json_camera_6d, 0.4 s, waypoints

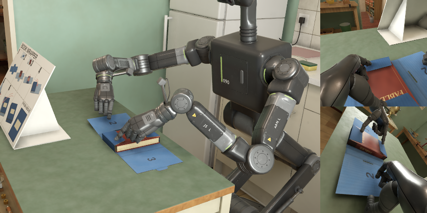R -199 47 1473, -3 97 25, 16 25 -96, 29, tips 16 16 107, 16 76 108, 6 43 74, -10 40 66, -22 39 60. L -92 97 1290, -34 57 75, 85 -14 50, 69, tips 14 9 123, 15 -107 123, 6 -44 74, -10 -40 66, -22 -39 60. Base. Camera 589, 5 -93 -35
{"right": {"position": [-0.199, 0.047, 1.473], "rotation": [0.987, -0.010, 0.162, 0.160, 0.247, -0.956], "gripper": 0.029, "thumb": [0.016, 0.016, 0.107], "index": [0.016, 0.076, 0.108], "middle": [0.006, 0.043, 0.074], "ring": [-0.010, 0.040, 0.066], "little": [-0.022, 0.039, 0.060]}, "left": {"position": [-0.092, 0.097, 1.290], "rotation": [-0.394, -0.806, 0.443, 0.855, -0.145, 0.498], "gripper": 0.069, "thumb": [0.014, 0.009, 0.123], "index": [0.015, -0.107, 0.123], "middle": [0.006, -0.044, 0.074], "ring": [-0.010, -0.040, 0.066], "little": [-0.022, -0.039, 0.060]}, "base": [0.000, 0.000, 0.000]}

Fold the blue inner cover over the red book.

{"right": {"position": [-0.188, 0.009, 1.443], "rotation": [0.986, -0.008, 0.164, 0.164, 0.107, -0.981], "gripper": 0.027, "thumb": [0.018, 0.018, 0.106], "index": [0.016, 0.076, 0.108], "middle": [0.006, 0.043, 0.074], "ring": [-0.010, 0.040, 0.067], "little": [-0.021, 0.039, 0.060]}, "left": {"position": [-0.092, 0.100, 1.292], "rotation": [-0.390, -0.805, 0.447, 0.856, -0.139, 0.498], "gripper": 0.068, "thumb": [0.012, 0.008, 0.123], "index": [0.016, -0.110, 0.121], "middle": [0.006, -0.044, 0.074], "ring": [-0.010, -0.040, 0.066], "little": [-0.021, -0.039, 0.060]}, "base": [0.000, 0.000, 0.000]}
